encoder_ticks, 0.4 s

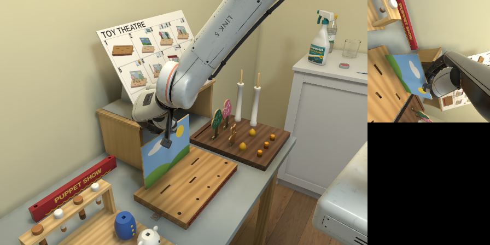R joints -32 29 114 104 -44 -97, 641 161 162, 19 -61 -77, 94 35 -5, 14, tips 21 49 176, 34 84 177, 10 85 178, -14 56 90, -30 55 82. Torso joints 576. Base. Camera 73 630 610, 62 -60 -50, -70 -71 -2
1687,2375,3343,3227,1546,943,14,21,49,176,34,84,177,10,85,178,-14,56,90,-30,55,82,576,0,0,2048

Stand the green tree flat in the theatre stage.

1758,2297,3396,3188,1583,917,20,21,45,176,34,87,177,9,88,178,-14,56,92,-30,55,84,576,0,0,2048
